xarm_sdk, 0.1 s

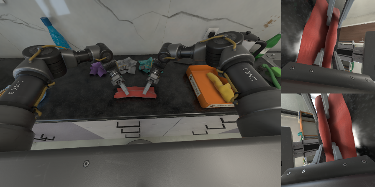R 457 -46 33, -67 50 -55, 64 0 -77, 27. L 458 62 33, -67 -50 -55, -64 0 77, 27. Base. Head -3 56. Camera 122 -3 520, 56 -3 -83, -5 -100 0
right.set_servo_cartesian([457.4, -46.4, 32.5, -125.5, -18.5, 65.8])
right.set_gripper_position(205)
left.set_servo_cartesian([458.4, 61.5, 33.2, 125.4, -18.8, -66.0])
left.set_gripper_position(212)
base.move(0.0, 0.0, 0.0)
head.move(-3.1, 56.1)

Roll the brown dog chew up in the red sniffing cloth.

right.set_servo_cartesian([457.4, -46.4, 33.2, -118.3, -15.7, 63.6])
right.set_gripper_position(172)
left.set_servo_cartesian([459.1, 61.4, 33.1, 118.3, -15.7, -63.8])
left.set_gripper_position(179)
